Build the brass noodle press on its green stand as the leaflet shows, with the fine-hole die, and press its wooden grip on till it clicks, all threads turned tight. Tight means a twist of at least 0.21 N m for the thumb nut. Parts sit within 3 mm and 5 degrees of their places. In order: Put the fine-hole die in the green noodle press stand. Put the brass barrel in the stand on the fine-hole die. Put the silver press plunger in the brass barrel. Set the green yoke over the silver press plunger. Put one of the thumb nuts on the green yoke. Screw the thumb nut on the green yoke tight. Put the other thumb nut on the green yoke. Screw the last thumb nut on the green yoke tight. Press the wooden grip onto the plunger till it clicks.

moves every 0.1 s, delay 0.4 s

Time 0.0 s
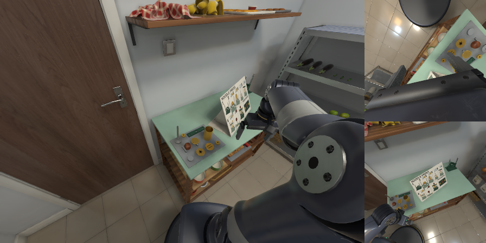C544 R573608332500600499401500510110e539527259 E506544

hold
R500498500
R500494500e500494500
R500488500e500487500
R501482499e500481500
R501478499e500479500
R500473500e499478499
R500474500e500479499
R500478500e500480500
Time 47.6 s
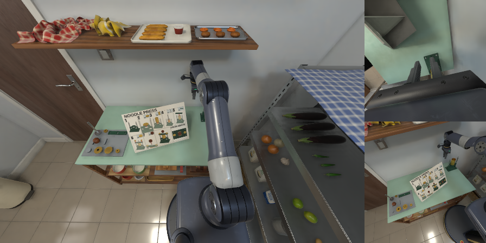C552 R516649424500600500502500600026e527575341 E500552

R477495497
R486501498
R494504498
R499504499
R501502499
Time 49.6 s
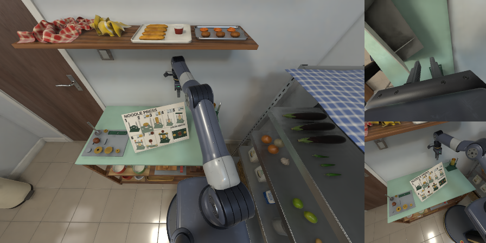C552 R492644423500600500502500600026e513579341 E500552

B499547500
B499553500
B498560500
B498564500
B498567500
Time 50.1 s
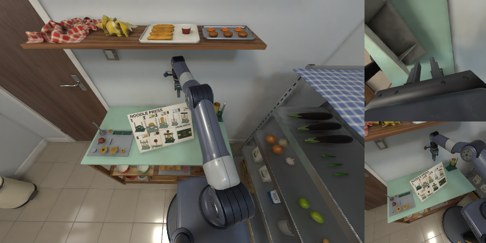C552 R491644423500600500502500600026e513579341 E500552

B499568500
B499569500
B498566500
B498563500
B499558500
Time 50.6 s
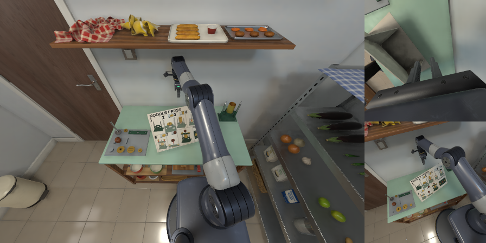C552 R492644423500600500502500600026e513579341 E500552

B499552500
B499544500
B499536500
B499526500
B500517500
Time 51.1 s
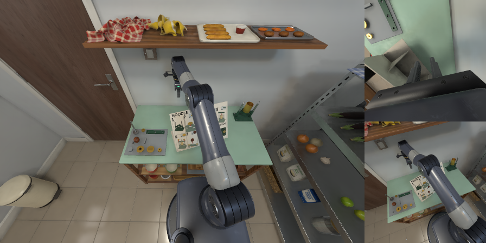C552 R492644423500600500502500600026e514579341 E500552

hold
hold
hold
hold
hold
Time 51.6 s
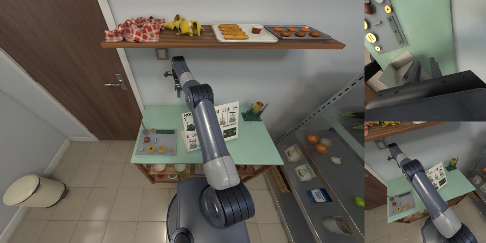C552 R492644423500600500502500600026e514579341 E500552

R493502494
R483506489500500501500
R472509483
R465512479500500501500
R461514476500500502500
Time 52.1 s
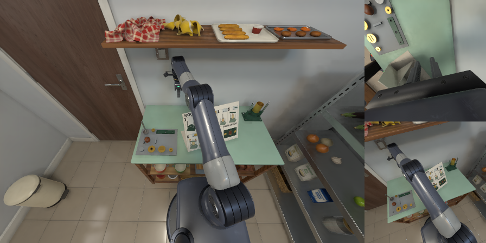C552 R492644423500600500502500600026e513579341 E500552

R459515476
R460515477500500502500
R460515476500500502500
R459514475500500502500
R459514476500500502500
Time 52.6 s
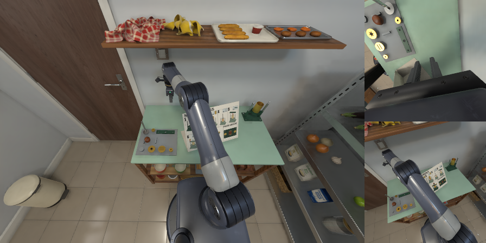C552 R476650414498600500502500600026e506574336 E500552

R460515476500500502500
R459515476500500502500
R459514476500500502500
R461514477500500502500
R467512480
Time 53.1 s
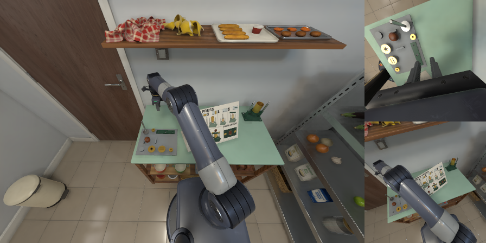C552 R453658402495600500502500600026e495574331 E500552

R473509483500500502500
R482505489
R489504492
R493502495
R496500496
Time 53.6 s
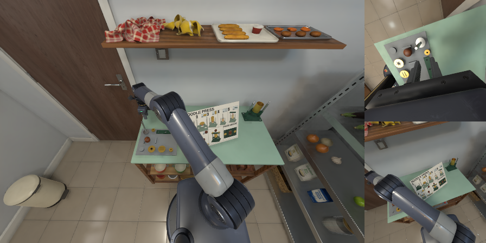C552 R432667390493600500502500600026e484579327 E500552

R499500498
hold
R501499499
hold
R501500499
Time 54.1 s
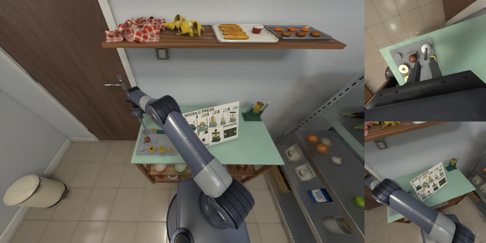C552 R425669387492600500502500600026e481581325 E500552

R499509501
R498520502
R499529501
R500532500
R501527499
R501518499
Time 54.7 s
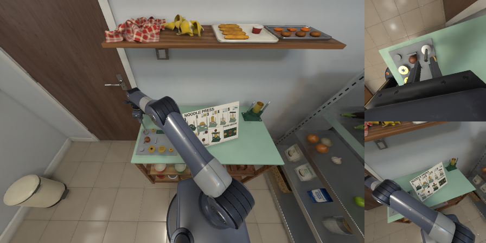C552 R424672387492600500502500600026e481582326 E500552

R501509499
hold
hold
R501498500500500500474
hold
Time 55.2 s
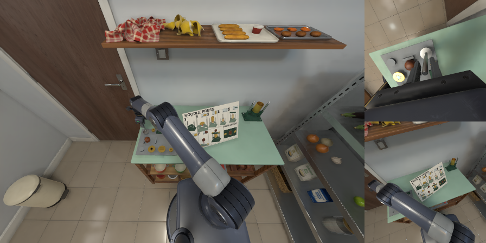C552 R424686387492600500502500600026e479591328 E500552

R501499499
hold
hold
hold
hold
hold
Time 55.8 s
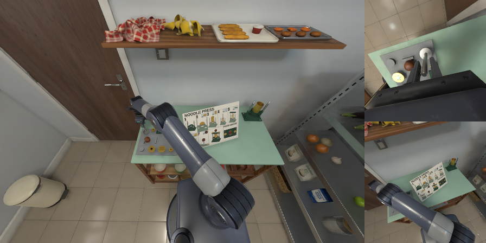C552 R424686387492600500502500600022e479592328 E500552

R502488499
R505477497
R516470492
R528469486
R536468483
R539469481
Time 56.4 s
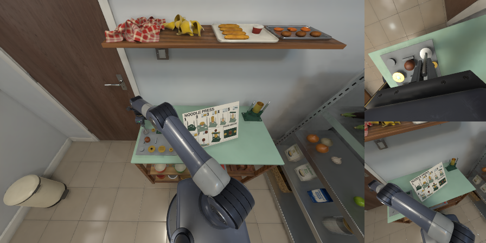C552 R424685387492600500502500600011e479591328 E500552

R539471481
R539470481
R540470480
R539470481
R539470481
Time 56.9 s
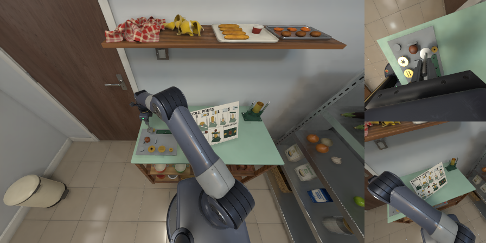C552 R438669380491600500502500600011e488568322 E500552

R539471481
R539471481
R538471482
R533475484
R527479487
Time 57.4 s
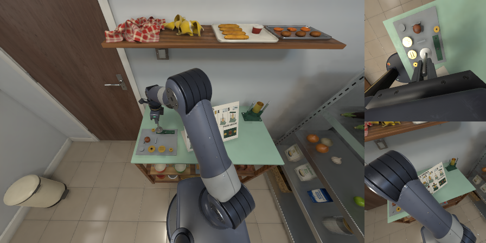C552 R459654370491600500502500600011e502547311 E500552

R519485491
R513490493
R508493496
R506495497
hold
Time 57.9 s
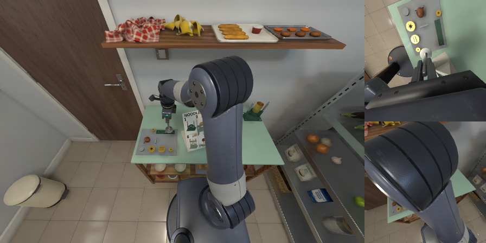C552 R477640361491600500502500600011e515535299 E500552

hold
hold
hold
hold
B500496500
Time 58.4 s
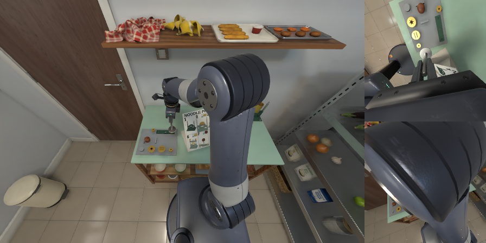C552 R481637359492600500502500600011e518533295 E500552

B500488500
B500478500
B501469500
B501461500
B501454500
B500448500
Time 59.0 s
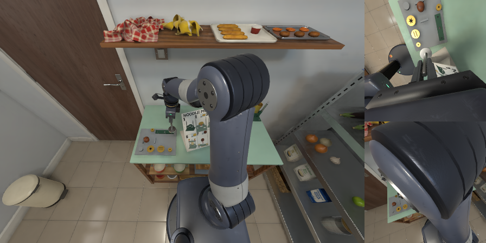C552 R481637359492600500502500600011e517533295 E500552

B500442500
B501437500
B501433500
B501432499
B501430500
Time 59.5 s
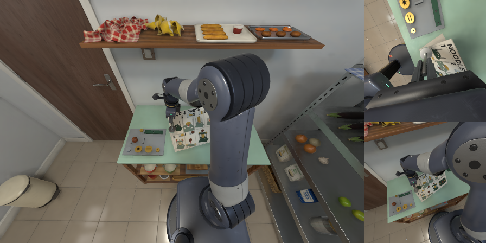C552 R481637359492600500502500600011e515533295 E500552

B501430500
B501430500
B501433500
B501437500
B501442500
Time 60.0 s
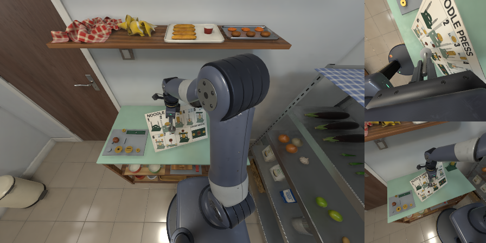C552 R481637359492600500502500600011e514533295 E500552

B500447500
B500454500
B501462500
B501469500
B500478499
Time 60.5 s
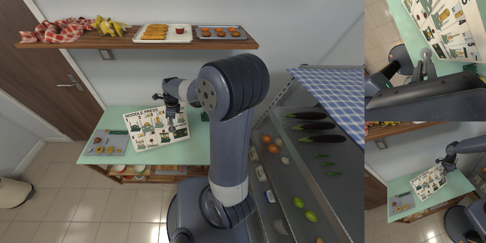C552 R481637359492600500502500600011e514533295 E500552

B500487500
hold
hold
hold
hold
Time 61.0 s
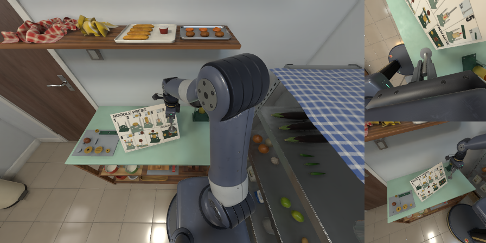C552 R481637359491600500502500600011e516533295 E500552

R508499507
R516500517
R524501527
R529501533
R532501536
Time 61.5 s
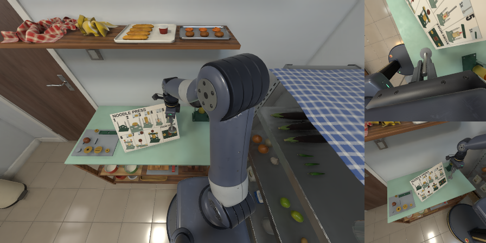C552 R481637360492600500502500600011e518533295 E500552

R534501538
R534501538
R533501537
R533501538
R533501538
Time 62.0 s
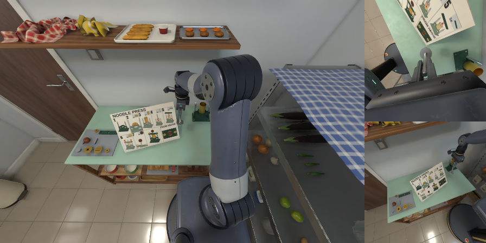C552 R495638376491600499502501600011e521537304 E500552

R534501539
R533501538501500500500
R532501537
R532501537
R533501537
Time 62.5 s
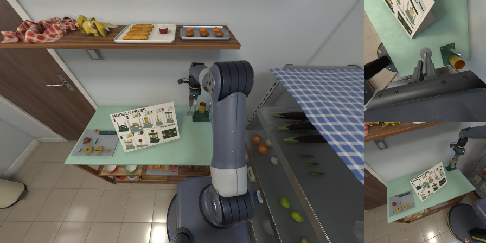C552 R513640397491600499502501600011e527546319 E500552

R532501535
R527501531
R522501525
R515503516
R508506508
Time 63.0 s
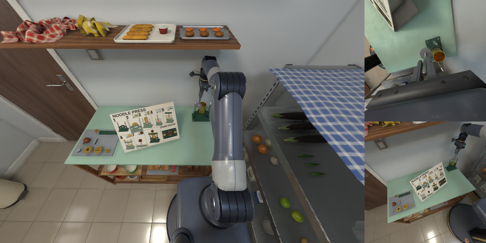C552 R531641418491600499502501600011e534562334 E500552

R503506503
R501504500
R501501499
hold
hold
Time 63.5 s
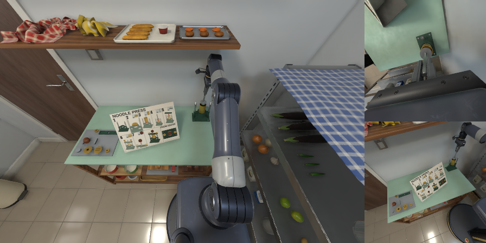C552 R539644428491600500502500600011e539578343 E500552

R500499499
hold
R500500499
R500502499
R499503499
R499502499
R500503499
R500504499
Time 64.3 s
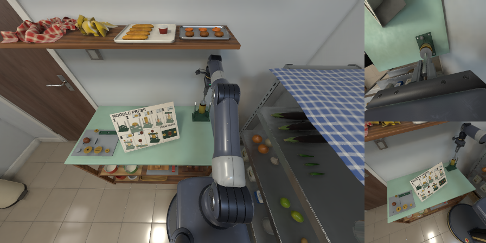C552 R539645428491600500502500600011e539579344 E500552

R500504499
R500503499
R501503499
R501503499
R501502499
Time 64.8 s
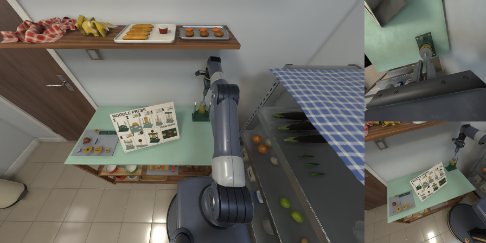C552 R539647428491600500502500600011e539580344 E500552

hold
hold
hold
hold
hold
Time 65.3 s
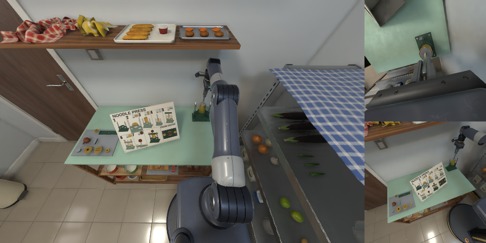C552 R539650428491600500502500600011e539581344 E500552

R499498498
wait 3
R500508499
R500518499
R501525499
R501526499
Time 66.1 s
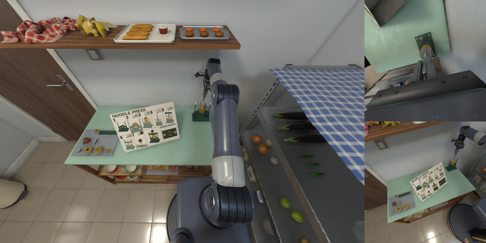C552 R539649428492600500502500600011e539580344 E500552

R501526498
R500523498
R500517499
R500512499
R501506499
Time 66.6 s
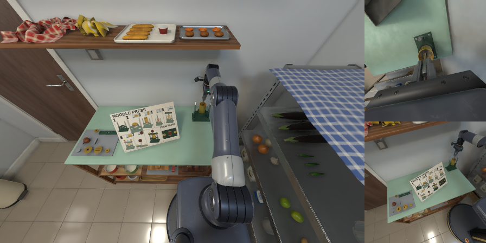C552 R539660428491600500502500600011e539583345 E500552

R501504499
hold
hold
hold
hold
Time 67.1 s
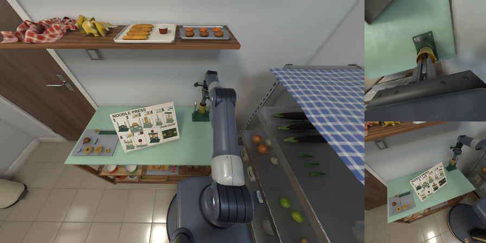C552 R539669428491600500502500600011e539587347 E500552

hold
R500500499
hold
hold
R500500499500500500513
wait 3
R501494499
R501484499
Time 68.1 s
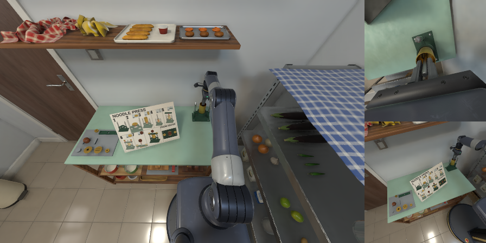C552 R539670428492600500502501600019e539587347 E500552

R500471499
R499460499
R491462499
R476473499
R463490498500500500522
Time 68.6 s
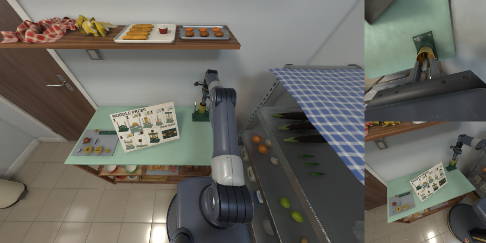C552 R539665428491600500502500600024e539586346 E500552

R459506499
R461515499
R467516499
R476511499
R484507499
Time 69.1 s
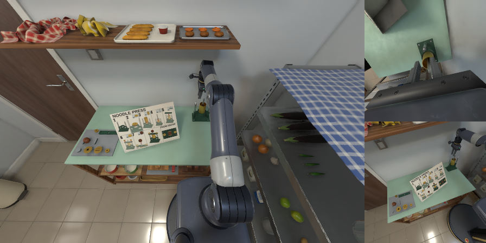C552 R528652428492600500502500600031e535580344 E500552

R489503499
R494502499
R497501499
hold
hold
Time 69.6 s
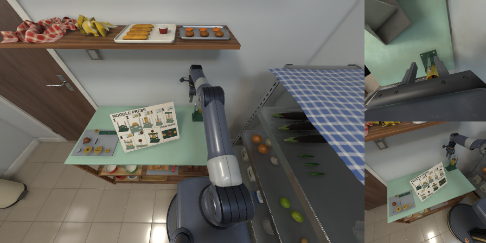C552 R513659428492600500502500600046e527584345 E500552

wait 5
B500502500
R501499499 B500510500
B500521500
B499532500
B499542500
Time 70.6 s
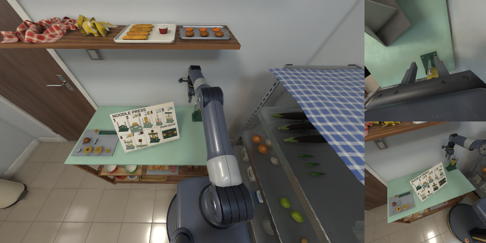C552 R512660428492600500502500600046e526585346 E500552

B499550499
R499499499 B500556499
B499563500
R499499499 B499565500
B499567500
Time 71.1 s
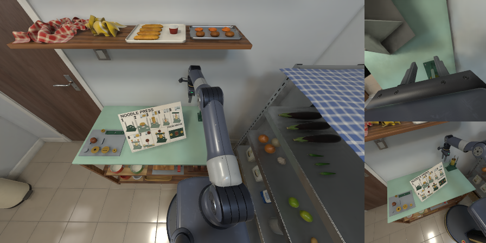C552 R512660428491600500502500600046e528585346 E500552

B499566500
B499562500
B499558499
B500552499
B500544500
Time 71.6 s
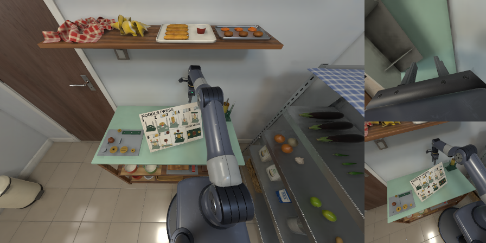C552 R512660428492600500502500600046e529585346 E500552

B499535500
B499526500
B500514500
hold
hold
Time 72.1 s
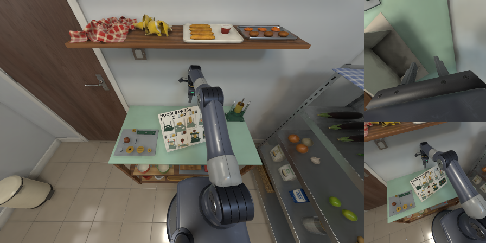C552 R512660428492600500502500600046e528585345 E500552

hold
hold
R498488498
R495480495
R480486488
